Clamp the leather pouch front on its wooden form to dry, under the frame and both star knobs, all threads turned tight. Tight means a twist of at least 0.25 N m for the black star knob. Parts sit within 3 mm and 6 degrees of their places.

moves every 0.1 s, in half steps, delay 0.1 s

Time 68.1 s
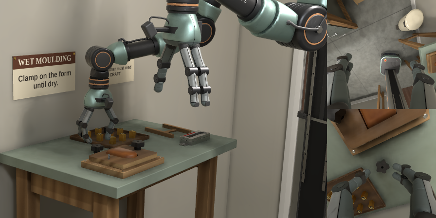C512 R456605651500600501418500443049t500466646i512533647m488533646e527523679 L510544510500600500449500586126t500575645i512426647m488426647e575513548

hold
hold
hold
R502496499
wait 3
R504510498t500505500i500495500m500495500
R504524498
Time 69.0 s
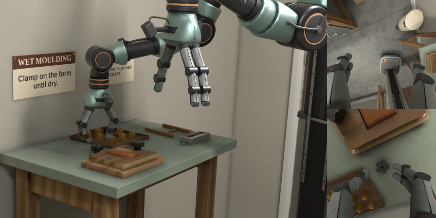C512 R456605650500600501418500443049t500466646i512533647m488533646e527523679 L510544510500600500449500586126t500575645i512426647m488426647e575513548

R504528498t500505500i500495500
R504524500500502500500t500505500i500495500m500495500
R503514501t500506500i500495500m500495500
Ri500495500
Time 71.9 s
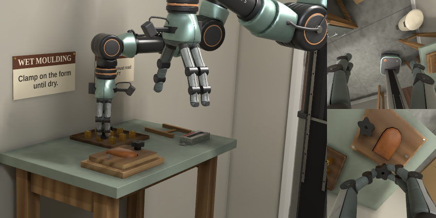C512 R463594627500600500509500400019t500483645i512518646m488519646e533525666 L510544510500600500449500586126t500575645i512426647m488426647e575513548

R516498446500426500500
R515500449500432500500
R517504457500438500500t500522490i500481492m500483494
R512514471498458501500t500517493i500485494m500487495
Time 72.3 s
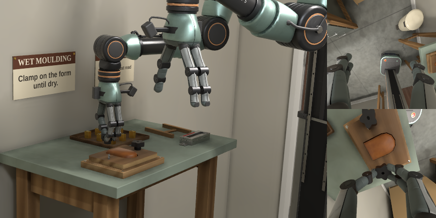C512 R467594615500600500561500421019t500483645i512518646m488519646e535525656 L510544510500600500449500586126t500575645i512426647m488426647e575513548

R508522485498476501500
R504516495
R501504502500498500500m500487496
hold
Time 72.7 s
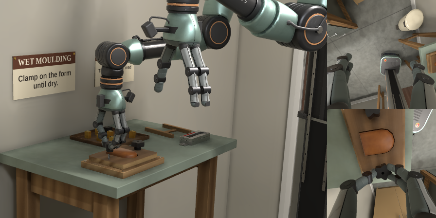C512 R468598611500600500577500436019t500483645i512518646m488519646e535524653 L510544510500600500449500586126t500575645i512426647m488426647e575513548

hold
hold
R503498501
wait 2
R501504502
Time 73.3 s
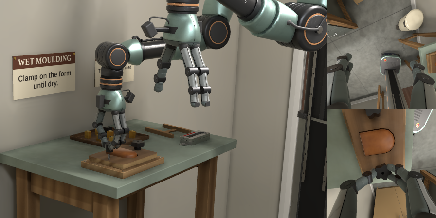C512 R468598611500600500577500436019t500483645i512518646m488519646e535524653 L510544510500600500449500586126t500575645i512426647m488426647e575513548

R502510504
R501514502
R501514502
R503512501
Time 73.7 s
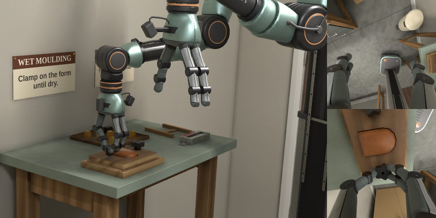C512 R468601611500600500577500436019t500483645i512518646m488519646e534524653 L510544510500600500449500586126t500575645i512426647m488426647e575513548

R503508501500506500500
R504504503500542500500
R505500504500580500500t500519492i500484494m500486495
R506500503500596500500t500521491i500482493m500484494
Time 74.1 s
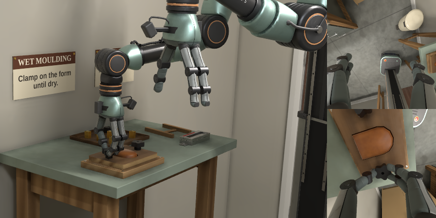C512 R468603611500600500562500421019t500482645i512518646m488519646e534523652 L510544510500600500449500586126t500575645i512426647m488426647e575513548

R505500502500602500500t500523489i500480492m500482493
R505500502500602500500t500525488i500479491
R505500502500598500500m500482493
R505500502500598500500
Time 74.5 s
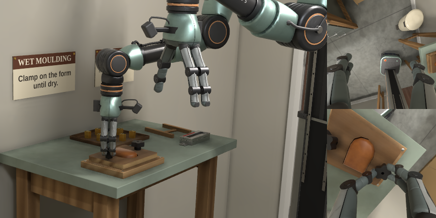C512 R469603611499600500491500400019t500483645i512518646m488519646e534524653 L510544510500600500449500586126t500575645i512426647m488426647e575513548

R505500502500598500500
R504500503500600500500
R504500503499592498500
R504500503501558497500
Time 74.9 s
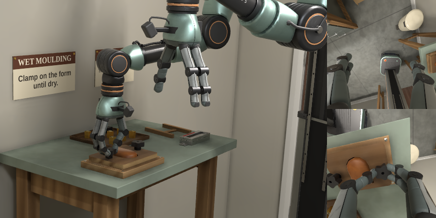C512 R469603611499600500425500433018t500483645i512518646m488519646e535524652 L510544510500600500449500586126t500575645i512426647m488426647e575513548

R504500503502520499500
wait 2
Rt500516493i500487495m500487495
Rt500506498i500494499m500495499
Rt500499500i500501500m500501500
Rt500498500i500502500m500502500
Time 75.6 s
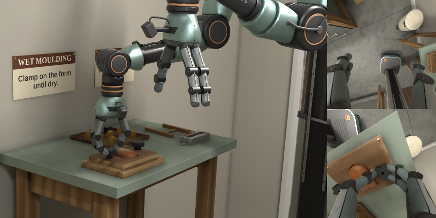C512 R469603611500600501415500447020t500482645i512519646m488519646e535524652 L510544510500600500449500586126t500575645i512426647m488426647e575513548

R502500504t500497500i500503500m500503500
Rt500496500i500504500m500504500
Rt500487500i500511500m500511500
Rt500482500i500518500m500518500
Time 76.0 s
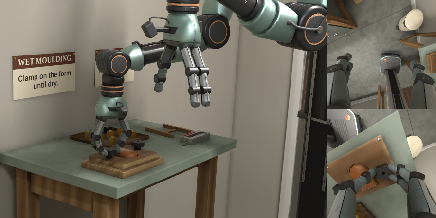C512 R469603611500600501415501447028t500478645i512523646m488523646e535524652 L510544510500600500449500586126t500575645i512426647m488426647e575513548

Rt500478501i500529499m500528500
Rt500473500i500526500m500528500
Rt500470500i500525500m500525500
Rt500468499i500528500m500523500
